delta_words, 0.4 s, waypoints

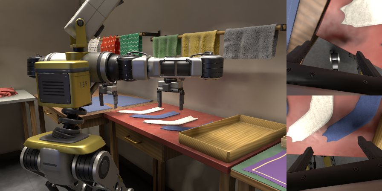R 126 255 1088, 0 100 0, 79 0 -61, 110. L -219 311 1380, 0 100 0, 79 0 -61, 110. Base. Camera 1130, 0 18 98, 100 2 0

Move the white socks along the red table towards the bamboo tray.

R right 4 near 24 cw 2 L right 16 near 10 cw 2 B508500515
